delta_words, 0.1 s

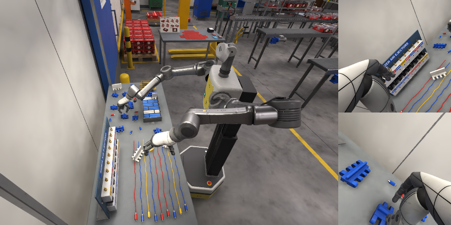R -345 996 1070, 0 100 0, -97 0 -26, 17, tips 15 27 134, 17 74 135, 7 47 80, -11 43 71. L -6 662 453, 0 100 0, 100 0 -8, 104, tips 9 10 133, 25 -112 135, 6 -113 135, -11 -113 131. Base. Camera 1066, 4 68 74, 100 -5 0

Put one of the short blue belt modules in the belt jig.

R down 10 tipaway 0 open 1t500499500i499499500m500500500r500500500 L near 1
